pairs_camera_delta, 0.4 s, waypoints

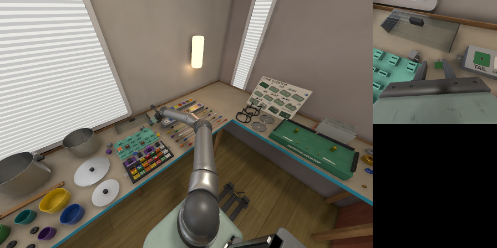R -303 -23 1068, -65 30 70, 45 -59 67, 39. Base. Camera 772, 0 -73 -68

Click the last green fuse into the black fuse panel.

position x=-4 y=-4 z=+15 rotation rx=+3.0 ry=-2.1 rz=+2.2
